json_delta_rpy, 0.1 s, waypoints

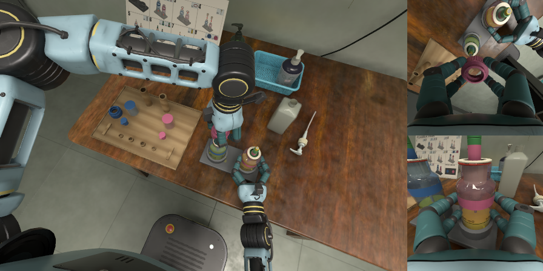R 448 -114 74, 94 33 -11, 33 -94 -1, 51, tips 18 -32 130, 19 35 131, -19 35 131, -19 -33 131. L 439 -4 242, 0 1 -100, -76 -65 0, 27, tips 19 21 129, 19 -22 130, -19 -22 130, -19 22 131. Base. Camera 211 -41 711, 39 14 -91, 36 -93 1

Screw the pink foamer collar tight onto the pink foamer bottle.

{"right": {"position": {"x": -0.2, "y": -0.6, "z": -0.1}, "grip": 0.33, "thumb": {"thumb_x": 0.0, "thumb_y": 26.2, "thumb_z": -8.2}, "index": {"index_x": 0.0, "index_y": -41.1, "index_z": -15.7}, "middle": {"middle_x": 0.0, "middle_y": -41.9, "middle_z": -15.0}, "ring": {"ring_x": 0.0, "ring_y": 38.7, "ring_z": -15.3}}, "left": {"position": {"x": -14.6, "y": -65.3, "z": 41.2}, "rotation": {"roll": -0.4, "pitch": -0.2, "yaw": 18.7}, "grip": 0.11, "thumb": {"thumb_x": -0.8, "thumb_y": -20.4, "thumb_z": -8.0}, "index": {"index_x": 0.0, "index_y": 34.4, "index_z": -17.5}, "middle": {"middle_x": 0.0, "middle_y": 34.5, "middle_z": -17.5}, "ring": {"ring_x": 0.0, "ring_y": -34.9, "ring_z": -18.0}}, "base": {"forward": 0.0, "left": -0.3, "turn_left": 0.0}}
